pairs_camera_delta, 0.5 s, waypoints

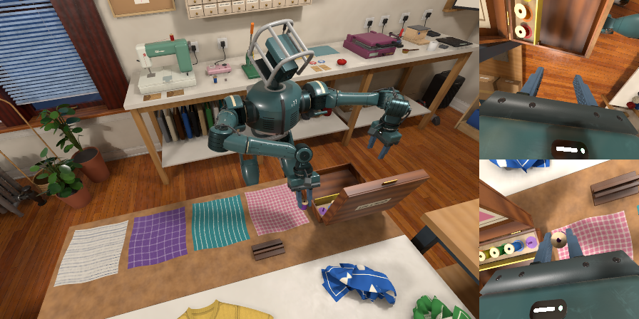R 252 172 871, 13 94 32, -98 17 -9, 27. L 575 -36 946, 6 71 70, -23 -67 71, 59. Base. Camera 864, -6 -72 -69

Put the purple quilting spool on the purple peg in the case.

R: position x=+85 y=-14 z=+17 rotation rx=-0.2 ry=-1.7 rz=-2.2 grip=-5 | L: position x=+0 y=+0 z=+0 rotation rx=+0.0 ry=+0.0 rz=+0.2 | base forward=+0 left=+0 turn_left=+0.0
